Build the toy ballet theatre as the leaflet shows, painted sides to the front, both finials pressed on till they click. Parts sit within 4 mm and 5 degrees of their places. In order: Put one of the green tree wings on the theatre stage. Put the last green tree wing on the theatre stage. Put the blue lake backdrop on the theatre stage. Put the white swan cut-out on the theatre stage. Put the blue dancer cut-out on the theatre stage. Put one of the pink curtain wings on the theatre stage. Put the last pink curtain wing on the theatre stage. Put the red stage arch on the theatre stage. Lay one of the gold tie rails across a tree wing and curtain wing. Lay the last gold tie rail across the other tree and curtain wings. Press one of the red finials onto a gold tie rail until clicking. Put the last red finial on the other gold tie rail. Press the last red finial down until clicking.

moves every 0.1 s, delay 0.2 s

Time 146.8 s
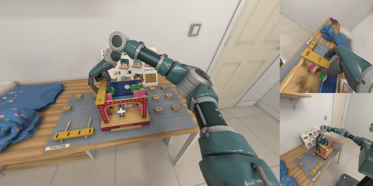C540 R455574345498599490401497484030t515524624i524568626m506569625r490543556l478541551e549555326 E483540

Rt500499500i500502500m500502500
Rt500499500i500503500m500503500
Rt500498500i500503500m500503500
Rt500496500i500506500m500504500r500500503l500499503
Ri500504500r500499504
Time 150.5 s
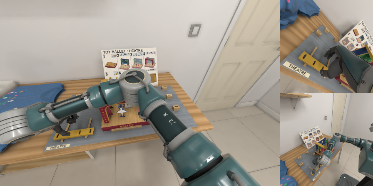C540 R419609314510599506484496599048t515515624i524578626m506578625r490540566l479539559e496552315 E483540

hold
hold
hold
hold
hold
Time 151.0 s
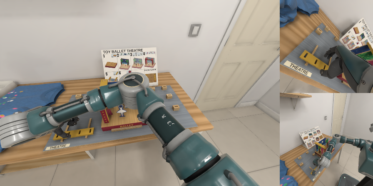C540 R419610314510599506484496599048t515515624i524578626m506578625r490540566l479539559e496554315 E483540

hold
R501500500
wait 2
R501500499
hold
R501501499
R500506499
R500511499
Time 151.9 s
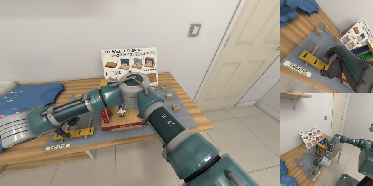C540 R419610314510599506484496599048t515515624i524578626m506578625r490540566l479539559e496554316 E483540

R501516500e500517501
R501517500t500503500i500497500m500497500
R501515499t500505500m500498500e500517500
R500510499t500502500e498511499
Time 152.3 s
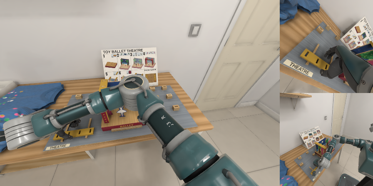C540 R420617315510599506484496599047t515516624i524578626m506577625r490540566l479539559e497560316 E483540

R500504499501500500500m500499500e498505499
Re500502500
hold
Rt500503500i500496500m500498500
